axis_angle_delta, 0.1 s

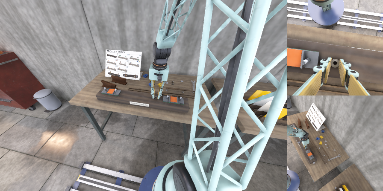R 560 -103 93, 0 0 -100, 51 86 0, 27. Base. Head -20 42. Camera 59 182 597, 70 -25 -66, -34 -94 0

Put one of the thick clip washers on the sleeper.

position: 0.0 0.0 -0.2; rotation: -0.85 0.51 0.15 0.1; gripper: 0.0
base: 0.0 0.0 0.0
